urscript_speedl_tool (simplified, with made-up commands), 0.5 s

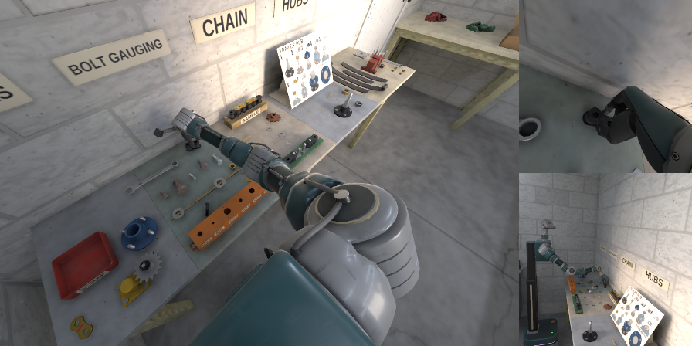R -318 603 563, 0 100 -1, -45 1 89, 9, tips 15 30 124, 15 63 125, 7 44 67, -10 40 60, -21 40 54. Base. Camera 638, 0 84 55, 100 0 0

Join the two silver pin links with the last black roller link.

speedl(in_tool([0.001, 0.000, -0.036, 0.00, 0.00, 0.00]), a=5)
rq_move(255)
set_thumb([0.000, 0.000, 0.000])
set_index([0.000, 0.000, 0.000])
set_middle([0.000, 0.000, -0.005])
set_ring([0.000, 0.002, -0.006])
set_little([-0.001, 0.003, -0.005])
set_base([0.000, 0.000, 0.000])
